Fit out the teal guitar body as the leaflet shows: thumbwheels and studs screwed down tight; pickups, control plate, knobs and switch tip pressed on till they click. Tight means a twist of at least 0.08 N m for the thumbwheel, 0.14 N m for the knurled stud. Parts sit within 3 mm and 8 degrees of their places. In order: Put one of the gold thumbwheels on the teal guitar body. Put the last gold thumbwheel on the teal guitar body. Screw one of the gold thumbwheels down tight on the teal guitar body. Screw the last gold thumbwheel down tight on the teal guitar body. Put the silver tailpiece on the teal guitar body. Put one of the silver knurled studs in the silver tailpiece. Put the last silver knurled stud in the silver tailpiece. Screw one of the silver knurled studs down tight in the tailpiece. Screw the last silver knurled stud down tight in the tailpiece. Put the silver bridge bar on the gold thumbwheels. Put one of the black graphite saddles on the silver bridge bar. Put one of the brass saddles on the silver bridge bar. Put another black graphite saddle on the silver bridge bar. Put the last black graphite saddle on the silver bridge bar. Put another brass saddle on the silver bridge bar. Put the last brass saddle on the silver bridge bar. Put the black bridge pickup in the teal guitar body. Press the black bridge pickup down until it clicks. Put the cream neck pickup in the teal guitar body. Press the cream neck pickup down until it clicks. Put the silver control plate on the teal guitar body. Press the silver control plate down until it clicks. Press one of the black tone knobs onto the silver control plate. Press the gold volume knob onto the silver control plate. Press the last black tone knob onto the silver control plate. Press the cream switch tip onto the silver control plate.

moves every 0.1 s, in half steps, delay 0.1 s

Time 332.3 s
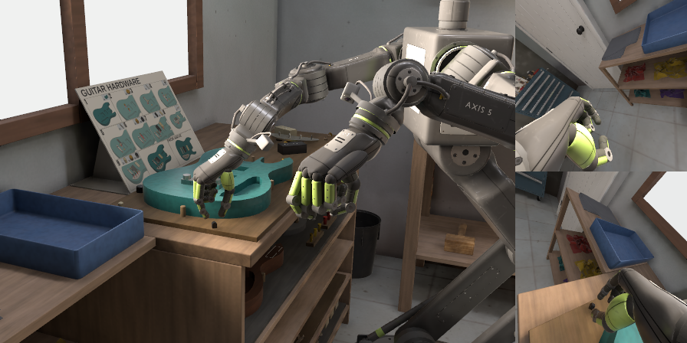C517 R476614541501600500405501468009t515530624i515563625m507543574r490541566l479539560e531553618 L522575446499600500593501538011t517472606i517435608m507456574r490460566l479461559e617549458

R504516503
R504512503
R502508502
hold
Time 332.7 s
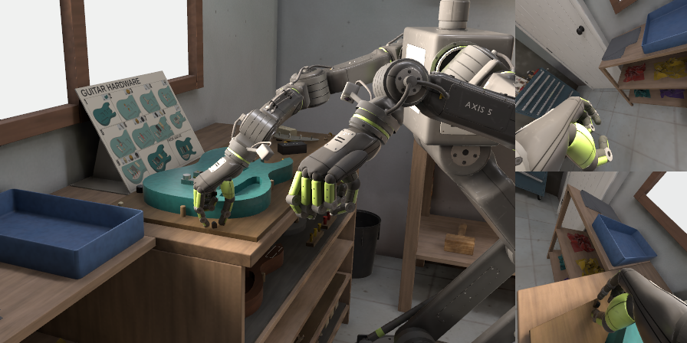C517 R476617541501600500405501468009t515530624i515563625m507543574r490541566l479539560e532555618 L522575446499600500593501538011t517472606i517435608m507456574r490460566l479461559e617549458

hold
R502498502
R502496500i500501500
hold
hold
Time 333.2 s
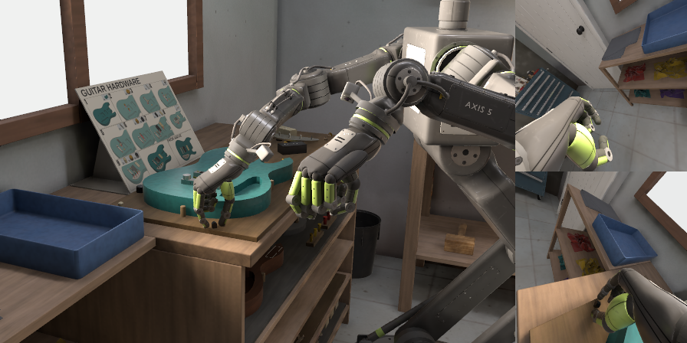C517 R476617541501600500405501468009t515529624i515564625m507543574r490541566l479539560e532555618 L521575446499600500593501538011t517472606i517435608m507456574r490460566l479461559e617549458

hold
Rt500505500i500496500
hold
R502496502i500495500
Rt500504500i501495500
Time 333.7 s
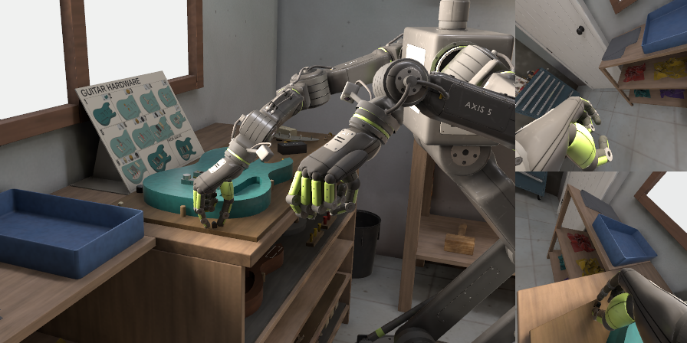C517 R476617540501600500405501468003t515534624i516560625m507543574r490541566l479539560e532555618 L522575446499600500593501538011t517472606i517435608m507456574r490460566l479461559e617549458

Rt500504500i501495500
Ri501495500
Rt500502499i500496499l500500499
Rt501507497i501492497m500500498r500500498l500500498
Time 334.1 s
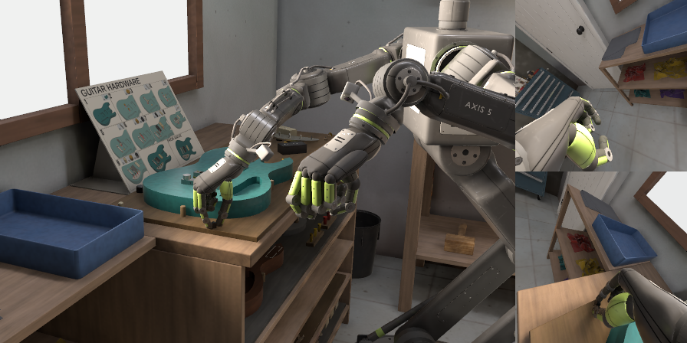C517 R476617540501600500405501468000t515535625i516558626m507543574r490541566l479539560e532555618 L522575446499600500593501538011t517472606i517435608m507456574r490460566l479461559e617549458

Rt501512496i502488495m500500497r500500497l501500497
Rt501513496m500500497
Rt501513496i502488496m500500497r500500497l501501497
R502494502m500500497r500500497
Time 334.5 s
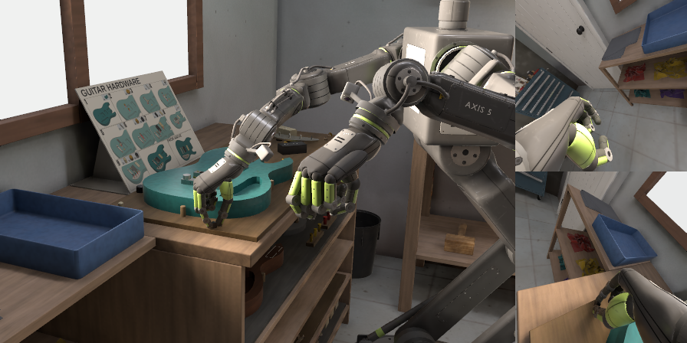C517 R476617540501600500405501468000t515536624i516556625m507544571r490541563l479539557e532555618 L522575446499600500593501538011t517472606i517435608m507456574r490460566l479461559e617549458

R502488502m500500497l500500498
R502478502m500500497r500500497l500500498
R504468503
R504456503m500500497r500500497l500501498e493472505
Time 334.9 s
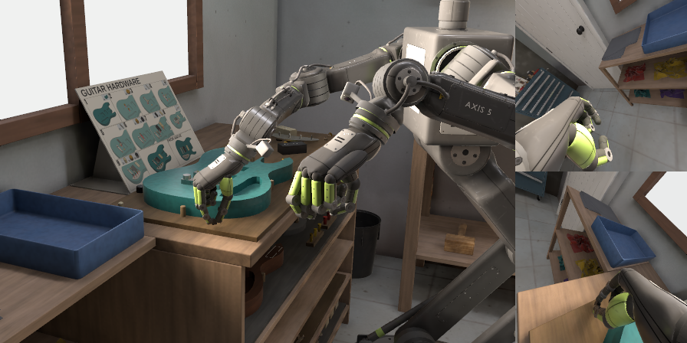C517 R476613540501600500405501468000t515536624i516556626m507544568r490541560l479540554e531553618 L521575446499600500593501538011t517472606i517435608m507456574r490460566l479461559e617549458

R501440504
R500428514500494500500m500500497r499501498l500501498
R500424530498486500500
R496434560498474500500
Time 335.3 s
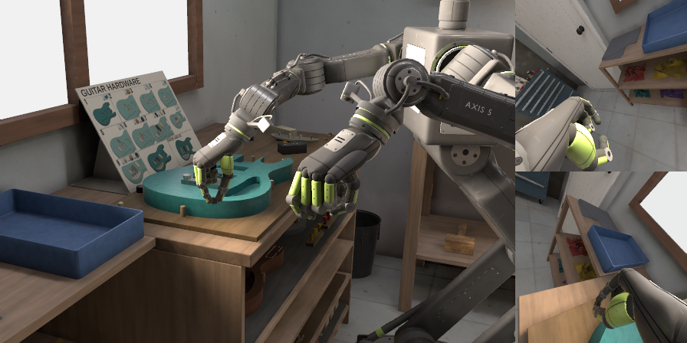C517 R476599543501600499407500463000t515536624i516556626m507544565r490541557l478541552e528545625 L522575446499600500593501538011t517472606i517435608m507456574r490460566l479461559e617549458

R492450594498460502500t502512496m500501498r500501499l500501499e479482616
R491470616498450502500e489494634
R492486626498446502500e502504635
R491500630498444502500r500501499e512514621 L502498502
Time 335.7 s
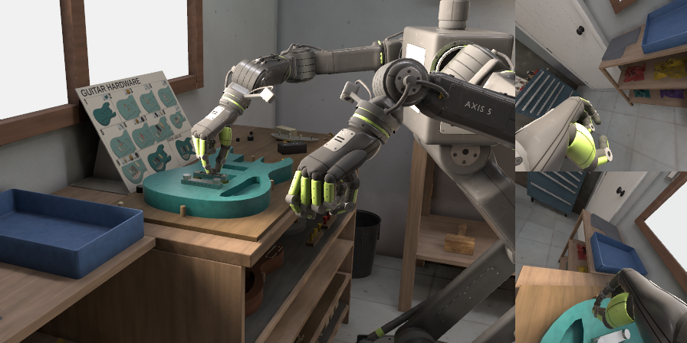C517 R473592566499600498424498435000t515536624i516556626m507545563r490542557l478542551e526543652 L521575446499600500593501538011t517472606i517435608m507456574r490460566l479461559e617549458

R489508628498442502500e522524606
R492518610498450502500e524524580
R494530580498464500500
R496530548498478500500
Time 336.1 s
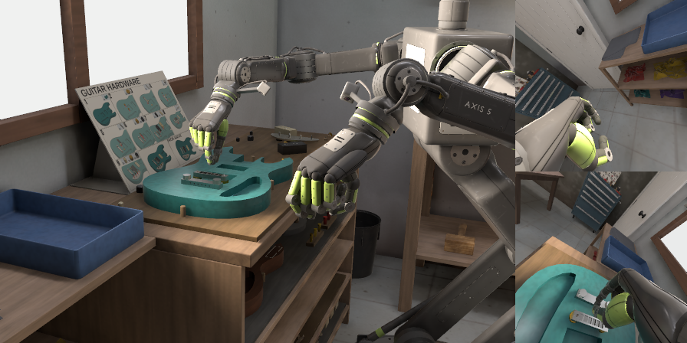C517 R471596589498600496452496413000t515536624i516556626m507545563r490543556l478542551e530548670 L521575446499600500593501538011t517472606i517435608m507456574r490460566l479461559e617549458

R499526520
R501514506
hold
R502500502
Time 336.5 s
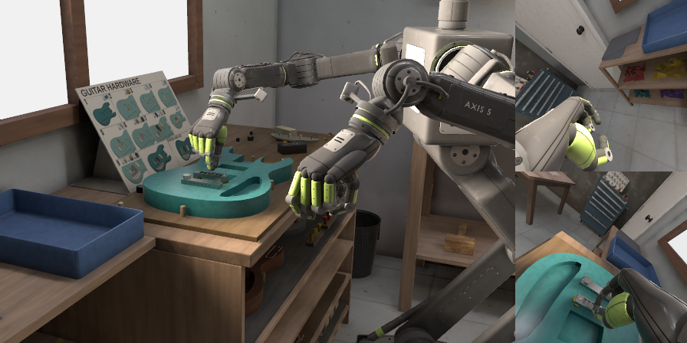C517 R471600591499600496455496411000t515536624i516556626m507545563r490543556l478542551e531551671 L521575446499600500593501538011t517472606i517435608m507456574r490460566l479461559e617549458

hold
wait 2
R502500500498498500500
R502504500
R502506502
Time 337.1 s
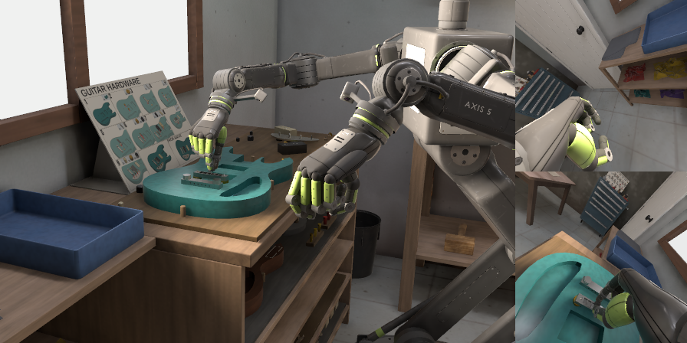C517 R471601591499600495456495410000t515536624i516556626m507545563r490543556l478542551e531552671 L521575446499600500593501538011t517472606i517435608m507456574r490460566l479461559e617549458

R502504502
R502504502
R502504502
R502504502
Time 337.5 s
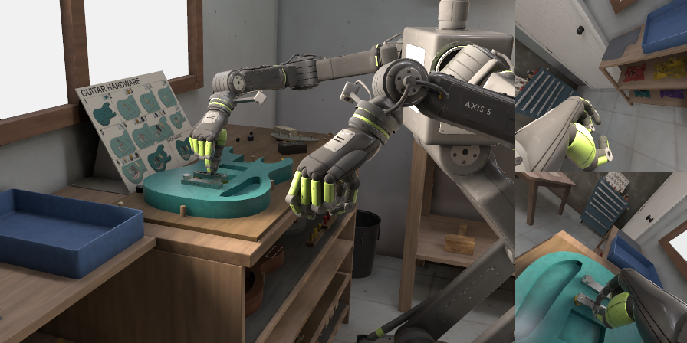C517 R471602591499600495456495410000t515536624i516556626m507545563r490543556l478542551e531552671 L521575446499600500593501538011t517472606i517435608m507456574r490460566l479461559e617549458

R502504502
R502504502
hold
hold
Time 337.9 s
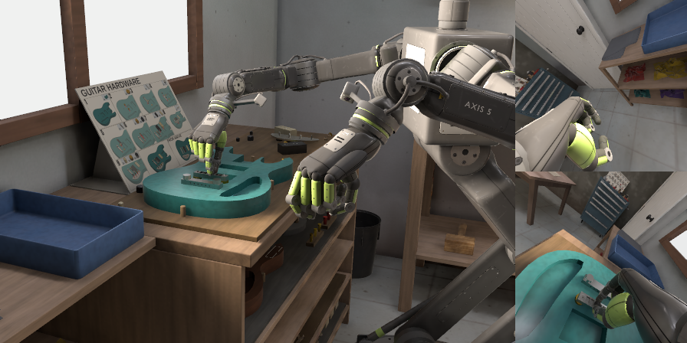C517 R471603591499600495456495410000t515536624i516556626m507545563r490543556l478542551e532553671 L521575446499600500593501538011t517472606i517435608m507456574r490460566l479461559e617549458

Rt501509497i501491496
R502498502t500503499i500497499
Rt500499500i500501500
Rt500497500i500503500
Rt500495500i500505500
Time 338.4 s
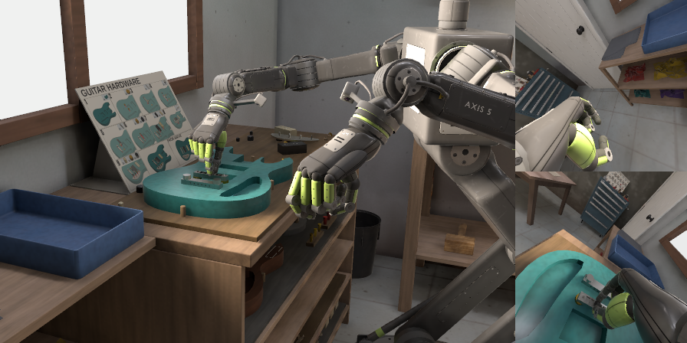C517 R471603591499600495456495410002t515535624i516558626m507545563r490543556l478542551e532553671 L521575446499600500593501538011t517472606i517435608m507456574r490460566l479461559e617549458

hold
Rt500498500i499504500m500500501r500500501l500500501
R502494500t500499500i499503500m500499505r500500503l501498503
R502480500t500499500m500499504r500499503l501497504
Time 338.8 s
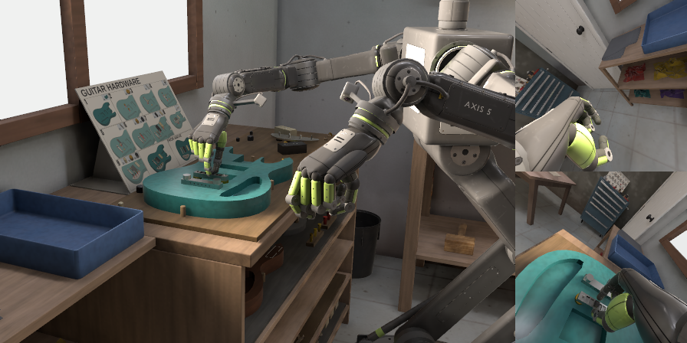C517 R471603591499600495456495410008t515531624i516563625m507545563r490543556l478542551e532553671 L521575446499600500593501538011t517472606i517435608m507456574r490460566l479461559e617549458

R505466505m500499507r500498507l500499503
R523456527500492500500r500499504l500499502
R543452554502480500500r500500504l500500502
R562462583502470502500m499501503r500500502
